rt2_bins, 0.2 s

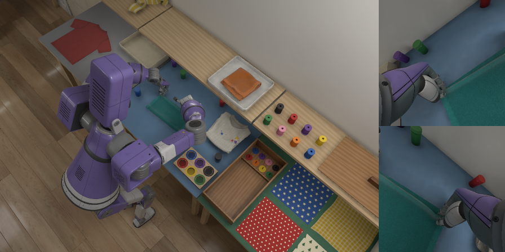R 545 1 750, -34 -2 -94, 94 7 -34, 0, tips 15 37 126, 21 51 126, 4 50 126, -13 47 122. L 539 240 747, -32 -2 -95, -94 -7 32, 0, tips 14 -44 123, 21 -57 126, 4 -52 124, -12 -50 122. Base. Camera -102 -640 2353, 33 33 -88, 72 -70 1

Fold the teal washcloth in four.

0 130 128 128 128 128 128 255 127 117 132 129 138 131 128 134 129 128 131 128 130 128 128 128 128 128 255 127 139 131 128 120 130 128 123 130 128 121 128 128 128 128
